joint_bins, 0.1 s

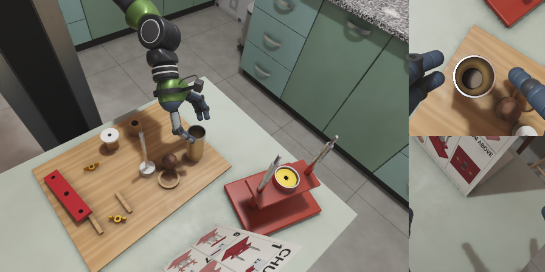R joints 26 15 76 37 -114 1, 568 -304 210, 51 39 -77, 78 -59 22, 126, tips 0 -75 146, 12 74 147, -12 74 147. L joints 5 -28 106 40 -38 79, 413 239 142, 50 29 -82, 50 -87 0, 63, tips 0 41 145, 12 -40 146, -12 -40 146. Torso joints 822. Base. Camera 726 -43 677, -42 42 -80, 63 78 8

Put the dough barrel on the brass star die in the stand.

128 128 128 128 128 128 255 128 128 128 128 128 128 128 128 128 128 130 121 134 132 121 119 128 125 128 128 131 128 128 131 128 128 128 128 128
